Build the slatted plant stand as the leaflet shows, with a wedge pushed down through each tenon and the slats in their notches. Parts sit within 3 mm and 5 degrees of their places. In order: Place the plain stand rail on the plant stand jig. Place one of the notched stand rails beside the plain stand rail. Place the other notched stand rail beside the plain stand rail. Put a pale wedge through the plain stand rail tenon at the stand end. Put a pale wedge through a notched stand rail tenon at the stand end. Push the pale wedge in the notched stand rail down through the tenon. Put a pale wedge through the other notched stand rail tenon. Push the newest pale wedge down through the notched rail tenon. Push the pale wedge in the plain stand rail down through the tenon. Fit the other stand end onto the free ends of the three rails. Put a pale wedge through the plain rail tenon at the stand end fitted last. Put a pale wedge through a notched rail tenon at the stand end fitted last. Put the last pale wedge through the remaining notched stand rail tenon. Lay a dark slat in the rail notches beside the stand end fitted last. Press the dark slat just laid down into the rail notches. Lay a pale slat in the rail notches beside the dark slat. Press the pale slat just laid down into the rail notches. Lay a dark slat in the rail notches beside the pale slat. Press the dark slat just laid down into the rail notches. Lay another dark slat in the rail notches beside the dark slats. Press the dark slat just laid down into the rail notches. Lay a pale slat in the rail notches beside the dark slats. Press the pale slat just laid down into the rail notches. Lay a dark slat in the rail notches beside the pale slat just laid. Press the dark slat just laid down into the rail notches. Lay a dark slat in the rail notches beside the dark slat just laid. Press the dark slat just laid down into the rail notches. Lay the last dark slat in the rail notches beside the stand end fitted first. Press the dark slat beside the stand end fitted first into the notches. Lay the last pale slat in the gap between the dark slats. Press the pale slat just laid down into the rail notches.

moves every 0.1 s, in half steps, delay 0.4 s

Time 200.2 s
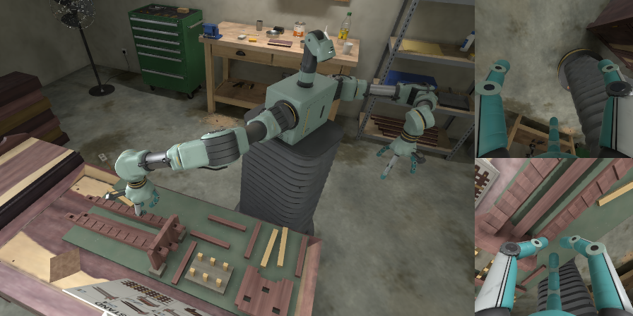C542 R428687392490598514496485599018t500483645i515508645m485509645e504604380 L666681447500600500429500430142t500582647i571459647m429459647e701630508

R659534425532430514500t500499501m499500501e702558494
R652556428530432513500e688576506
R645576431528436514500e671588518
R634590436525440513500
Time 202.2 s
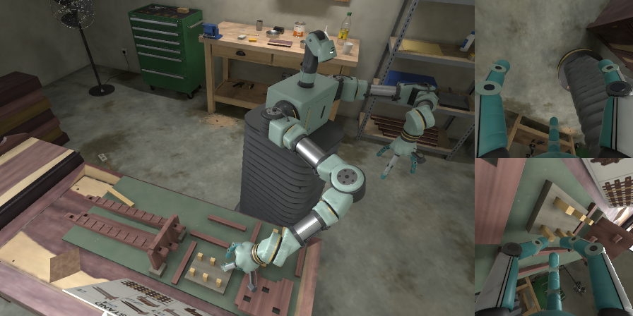C542 R499714357442579521426439527023t500481647i517510647m483510647e583635380 L666681448500600500429500430142t500582647i571459647m429459647e701629508

R501520502500500500500
R501512502
hold
hold
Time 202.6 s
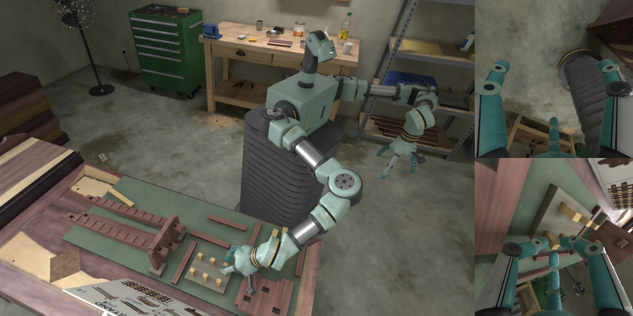C542 R498720356442579522426438527023t500481647i517510647m483510647e582640380 L666681448500600500429500430142t500582647i571459647m429459647e701629508

R499496503t500505500i496498500m504498500
Rt500506500m505497500
Rt500506500i495497500m505497500
Rt500506500i495497500m505497500
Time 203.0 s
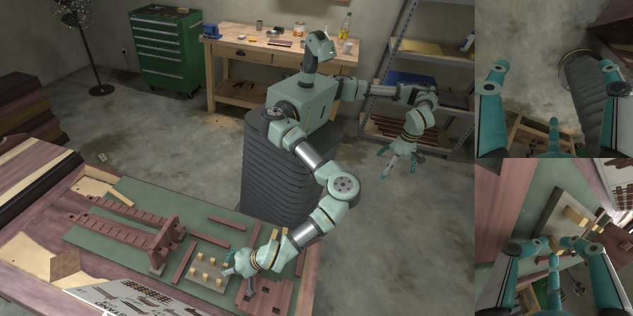C542 R498722356442579522426438527023t500481647i517510647m483510647e582642380 L666681448500600500429500430142t500582647i571459647m429459647e701629508

Rt500506500i495497500m506497500
Rt500506499i500500499m501500499
Ri497499498m503499498
Rt500503498i492496496m508496496
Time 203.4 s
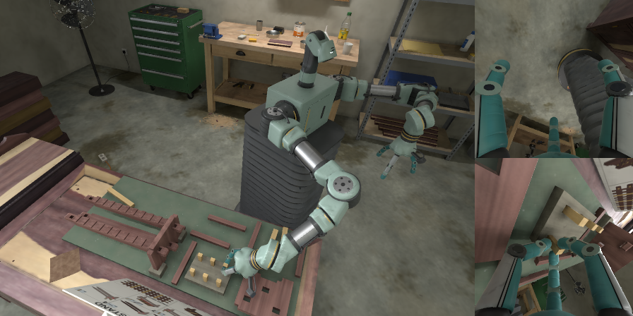C542 R498722356442579522426438527011t500488647i513507647m487507647e582642380 L666681448500600500429500430142t500582647i571459647m429459647e701629508

Rt500505497i488494494m513493494
Rt500507496i486493493m515493493
hold
Ri486495493
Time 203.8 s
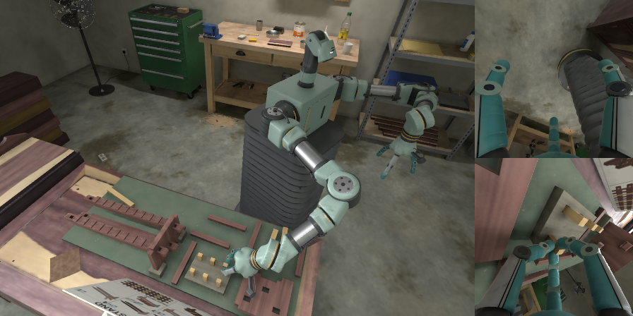C542 R498722356442579522426438527007t500493646i512506647m488506647e582642380 L666681448500600500429500430142t500582647i571459647m429459647e701629508

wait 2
R499482503
R499466503
R499454503
R497450503
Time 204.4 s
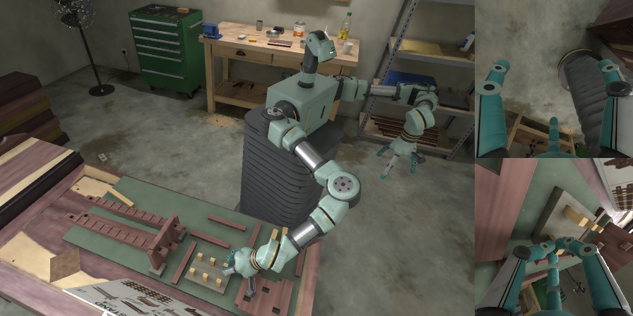C542 R498722356442579522426438527005t500494646i512505647m489505647e582642380 L666681448500600500429500430142t500582647i571459647m429459647e701629508

R490446507e500462500 Le499500498
R478436509
R457424516i485496493m515496492
R435414521
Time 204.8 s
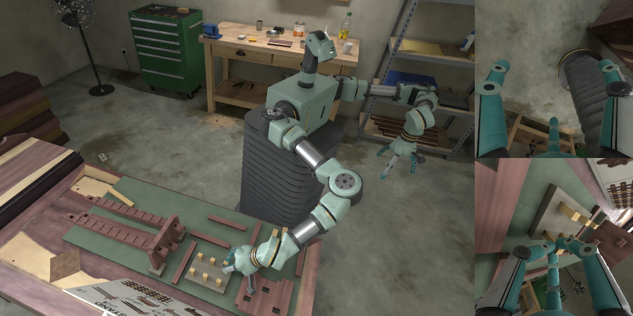C542 R498716356442579522426438527005t500494646i512505647m489505647e583638380 L666681448500600500429500430142t500582647i571459647m429459647e701629508

R403426533e444448476
R378446541e419454468
R356468549e394464461
R347482550e381476462
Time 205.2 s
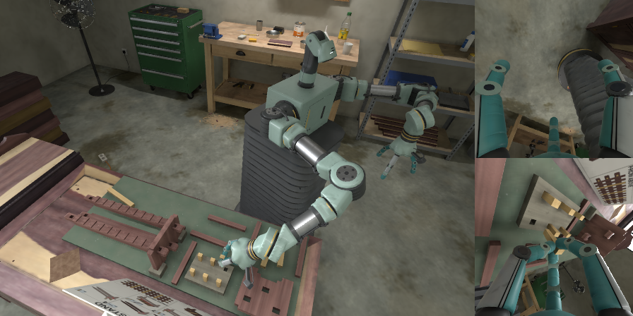C542 R493705358442579522426439527004t500495645i512505647m489505647e581629379 L666681448500600500429500430142t500582647i571459647m429459647e701629508

R349486550e377480468
R361490547t500504498i485497493e380486475
R390502539e401494484
R419514530
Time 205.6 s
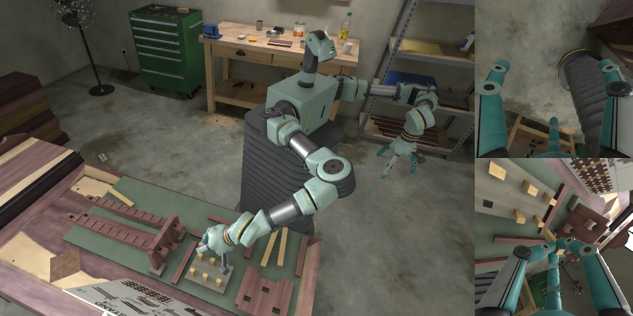C542 R471698365443579522426439527004t500495645i512505647m489505647e564621373 L666681448500600500429500430142t500582647i571459647m429459647e701629508

R450520521
R471520514
R486512508t500503498
hold
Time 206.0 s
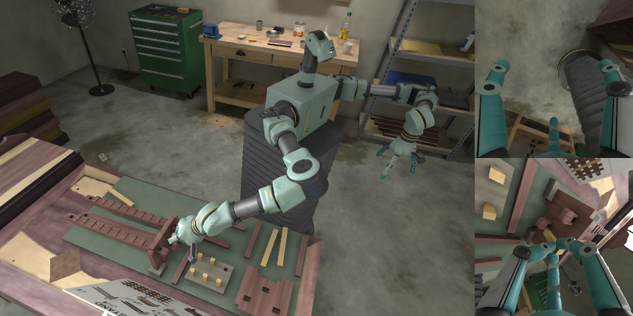C542 R451698371443579522426439527004t500495645i512506647m489505647e546619369 L666681448500600500429500430142t500582647i571459647m429459647e701629508

hold
hold
Rm516496492
Rt500503499
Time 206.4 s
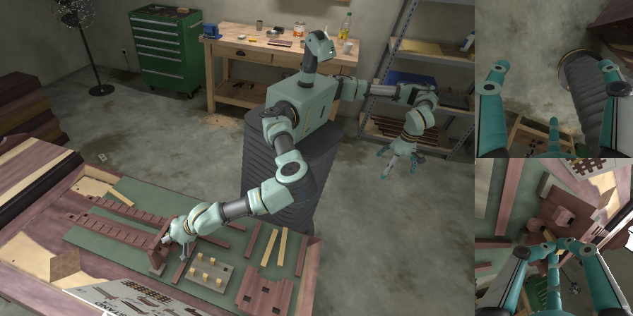C542 R447701372442579522426438527004t500495645i512506647m489505647e542621369 L666681447500600500429500430142t500582647i571459647m429459647e701629508

Ri484497493
hold
Ri484497492
Rt500502499
R500500504497500499500
R501504506497498497500
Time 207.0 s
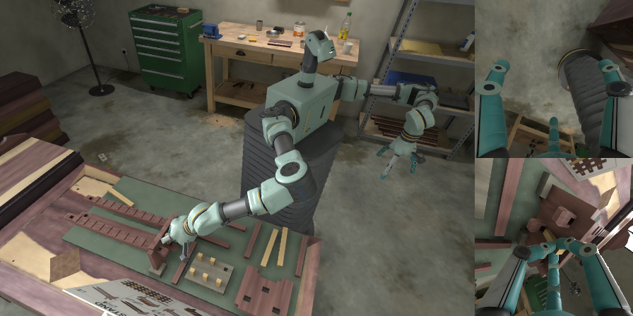C542 R447701373442579522426438527004t500495645i512506647m489505647e541621369 L666681448500600500429500430142t500582647i571459647m429459647e701629508

R499506507496498495500
R499508507496498495500
R499508507m516496491
R501508506
R500506504499500498500
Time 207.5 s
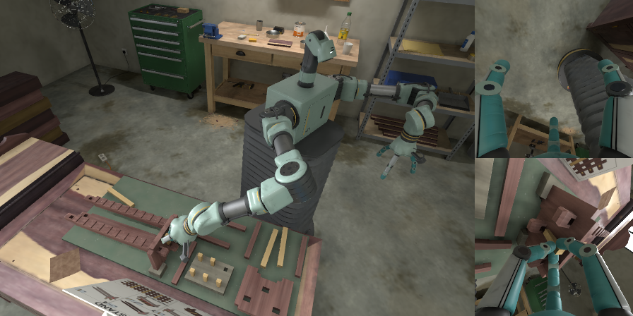C542 R447702373443579521425439527004t500495645i512506647m489505647e540620369 L666681447500600500429500430142t500582647i571459647m429459647e701629508

R500504504
R501506502t500501499
R501506502i484497492
hold
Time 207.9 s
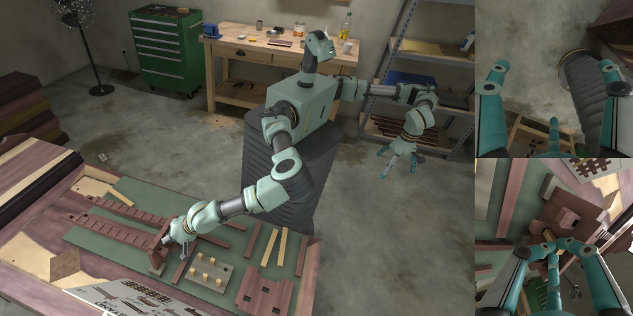C542 R447704373444581519424441528004t500495645i511506647m489505647e538619369 L666681448500600500429500430142t500582647i571459647m429459647e701629508

hold
hold
hold
R500504504t500501500
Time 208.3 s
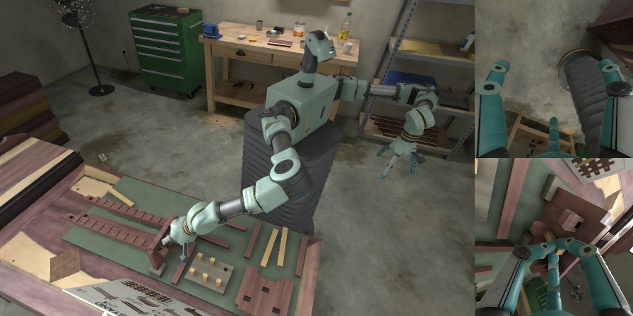C542 R447705373445581519424442528005t500494645i511506647m489505647e538620369 L666681448500600500429500430142t500582647i571459647m429459647e701629508

R500510504498498501500t500503498i484494491m516494491
R500512504t500501499i494498497m506498497
Rt500499500i501501500m499501500
R500500504500500500500t500498500i502502500m498502500
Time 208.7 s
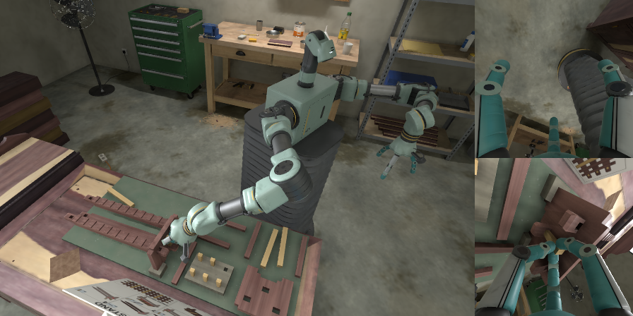C542 R447705373445581519424442528005t500494645i511506647m489505647e538620369 L666681448500600500429500430142t500582647i571459647m429459647e701629508

Rt500496500i503502500m498502500
Rt500495500i503502500m497502500
Rt500491501i505504500m495504500
Rt500492501i502503499m497503499
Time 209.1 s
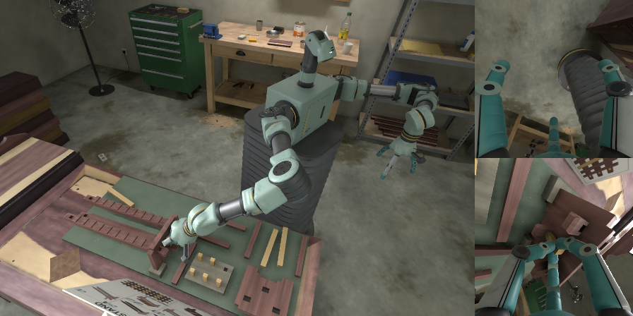C542 R447707373444581518424441528007t500493645i513506647m487506648e537620369 L666681448500600500429500430142t500582647i571459647m429459647e701629508

Rt500494501
Rt500497501
hold
Rt500499500
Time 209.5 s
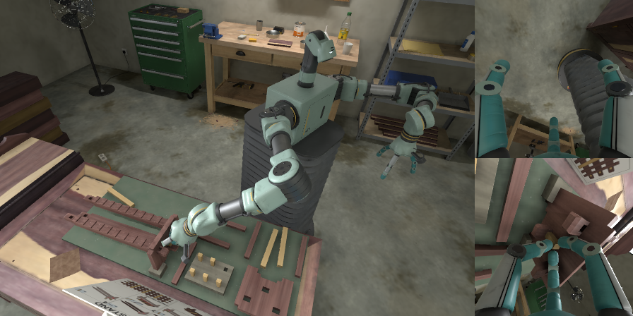C542 R447707373444581519424441528019t500485646i517509647m484508647e537620369 L666681448500600500429500430142t500582647i571459647m429459647e701629508

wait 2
R512482497499500498500
R528468488498500496500
R552460460494500485500e536466508
R572466434491502473500e529456512
R586490411489502464500e508462509
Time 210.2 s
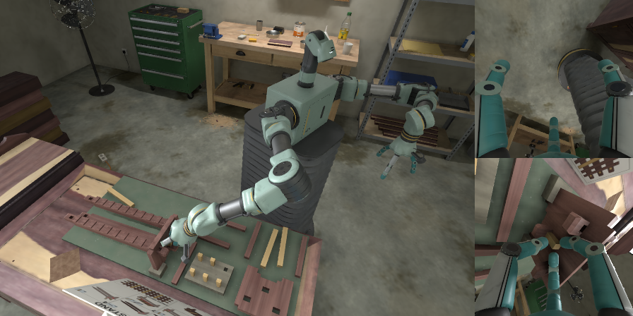C542 R447707373445581519424441528023t500481646i517510646m483509646e538620369 L666681448500600500429500430142t500582647i571459647m429459647e701629508

R589516403487502460500
R574540418489502465500
R555550441491502473500
R532544469
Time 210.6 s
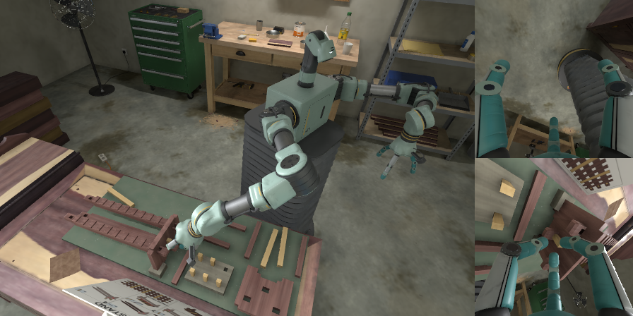C542 R458702364455588515418452530023t500481646i517510646m483510646e542614370 L666681448500600500429500430142t500582647i571459647m429459647e701629508

R516534487
R506518498
hold
R500500504499500498500
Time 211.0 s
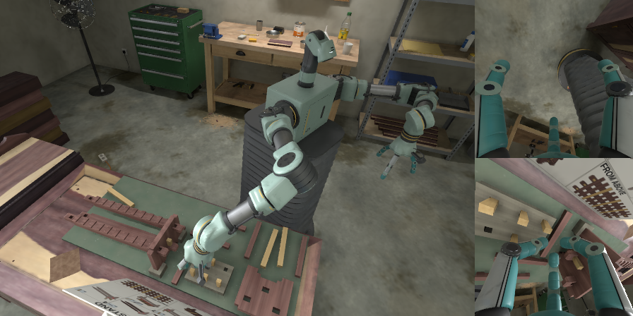C542 R469710352470595511411468533023t500481646i517510646m483510646e539615370 L666681447500600500429500430142t500582647i571459647m429459647e701629508

hold
hold
hold
R501510502
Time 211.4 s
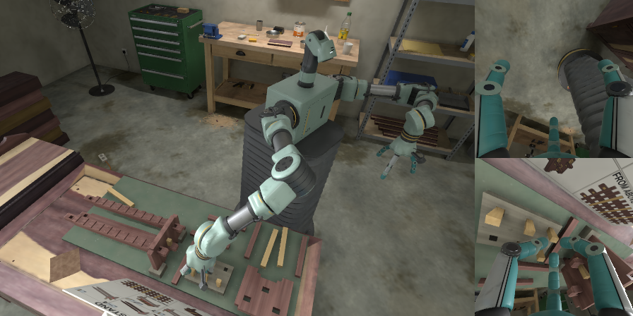C542 R469713351471595511411469533023t500481646i517510646m483510646e539616370 L666681448500600500429500430142t500582647i571459647m429459647e701629508

R498522501
R498534501502500499500
R496534502
R499528503e494524496
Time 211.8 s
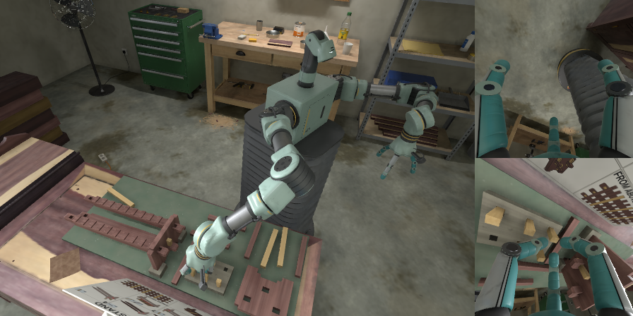C542 R469713351471595511411469533023t500481646i517510646m483510646e538616370 L666681448500600500429500430142t500582647i571459647m429459647e701629508

R500522504e497518497
Re497508499
Rt500500502i498498501m503498501
Rt500500502i497498500m504498500
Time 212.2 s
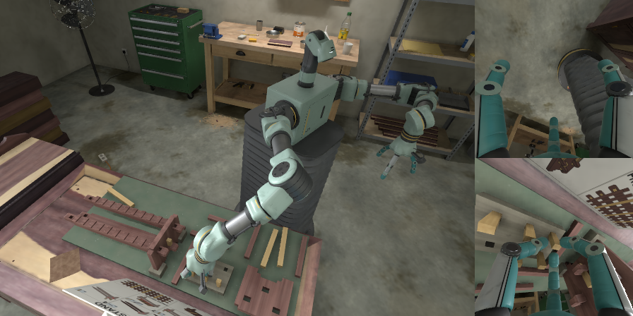C542 R469719351471595512411469533022t500482646i517510646m483510646e537621369 L666681447500600500429500430142t500582647i571459647m429459647e701629508

Rt500500502i496498500m505498500
R499506503t500500502i495497500m505497500
Rt500500502m505497500
Rt500500503i500500499m501500500
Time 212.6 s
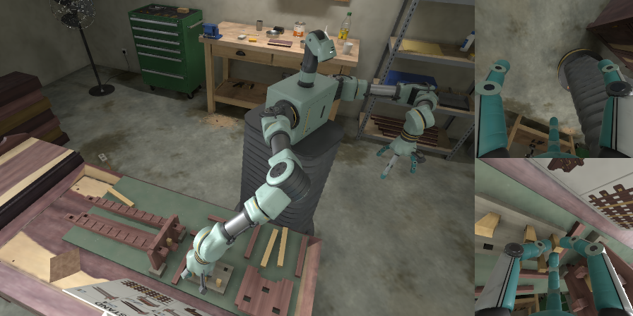C542 R469720351472595511411470533015t500488644i516509647m485509647e536621369 L666681448500600500429500430142t500582647i571459647m429459647e701629508

Rt500503501i500501499
Rt500504501m500501499
Rt500502500i499500500m503499499
Rt500503498i494497498m507496497
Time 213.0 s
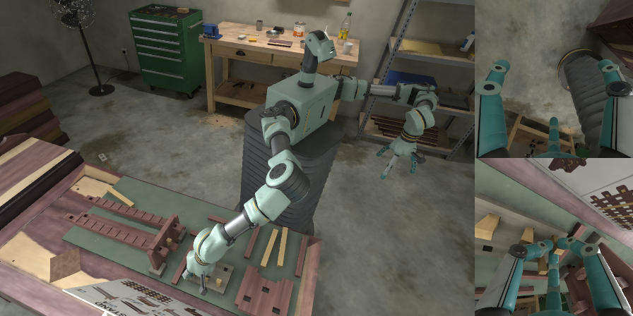C542 R469721351472595512411470533009t500491646i513507647m488506648e536622368 L666681447500600500429500430142t500582647i571459647m429459647e701629508

Rt500505496i490495495m511494494
Rt500506495i488494493m512493493
Rt500506496i489495494
Rt500505497m512495494
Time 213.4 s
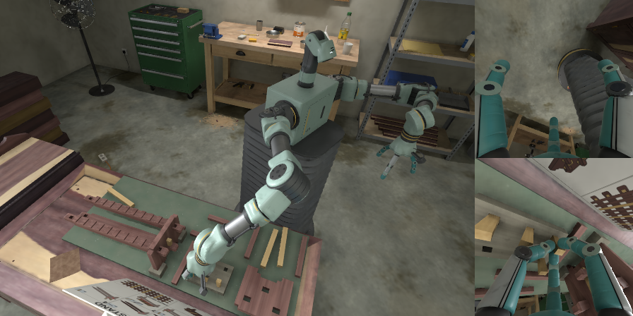C542 R469721351472595512411469533007t500494646i514507647m489506647e536622368 L666681448500600500429500430142t500582647i571459647m429459647e701629508

Rm512496494
hold
Rm512497495
hold
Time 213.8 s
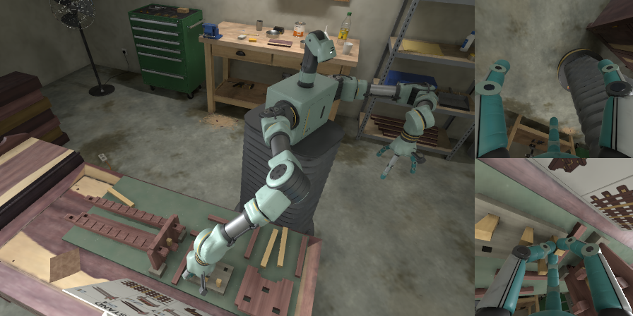C542 R469721351472595512411469533004t500495645i512506646m489504646e536622368 L666681448500600500429500430142t500582647i571459647m429459647e701629508

hold
R501478502
R499462503
R497450503
R493448505
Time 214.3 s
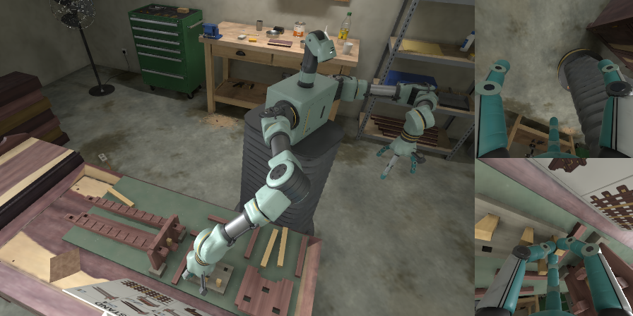C542 R469721351472595512411469533004t500495645i513506646m489504646e536622368 L666681448500600500429500430142t500582647i571459647m429459647e701629508

R482438510501500502500
R468424516e491456510
R443402525502500504500e476444515
R423386533500500504500t500504498m513497493
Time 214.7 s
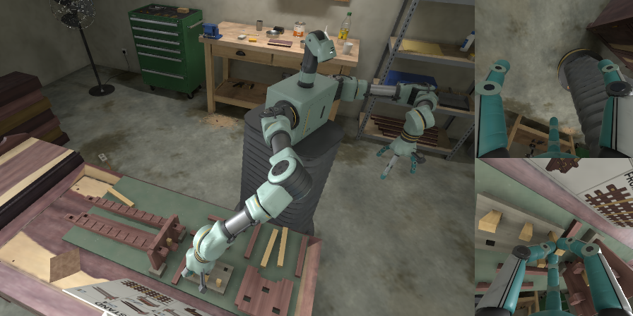C542 R469715351472595512411469533004t500495645i513506646m490504646e537618369 L666681448500600500429500430142t500582647i571459647m429459647e701629508

R406382538
R403394542500500504500
R413424535
R428458531502500504500
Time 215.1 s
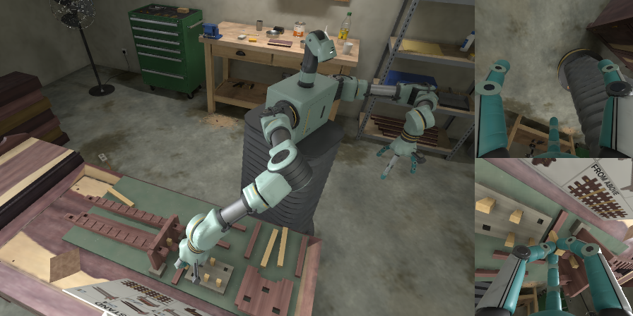C542 R461701354470595512411468533004t500495645i513506646m490504646e534609372 L666681447500600500429500430142t500582647i571459647m429459647e701629508

R452490521
R472508512
R488512507
hold
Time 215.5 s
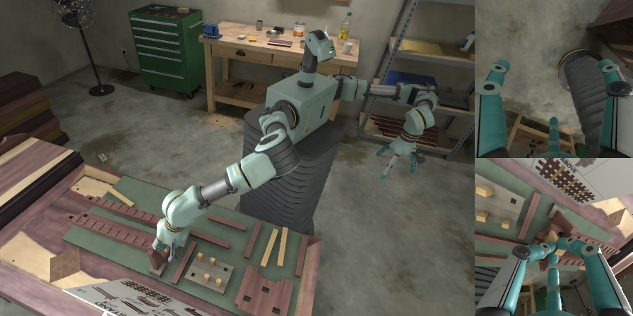C542 R446687360469594512412466533004t500495645i513506646m490504646e525603374 L666681448500600500429500430142t500582647i571459647m429459647e701629508

R500500504
R502498504498500501500
hold
hold
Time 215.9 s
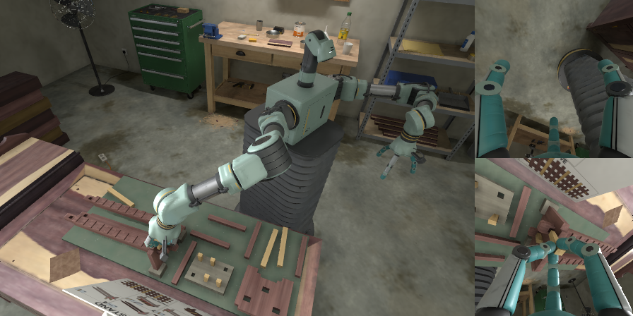C542 R443688361468594512412465533004t500495645i513506646m490504646e522605374 L666681447500600500429500430142t500582647i571459647m429459647e701629508

hold
hold
R499496503
hold
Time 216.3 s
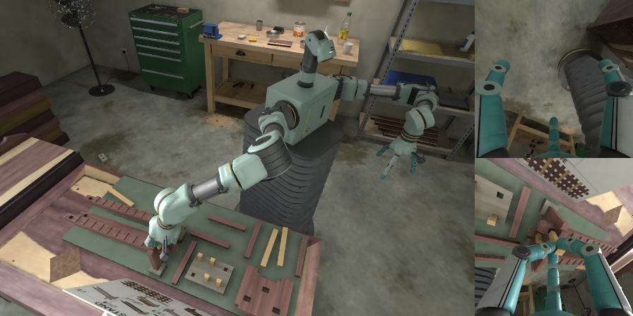C542 R443688361468594512412465533004t500495645i513506646m490504646e523604374 L666681448500600500429500430142t500582647i571459647m429459647e701629508

Rt500503499i488495494m513498493
hold
R500498504
R498502505499498498500
R497506508498498496500i488496494
R495508509e485496504
R495508509498498496500
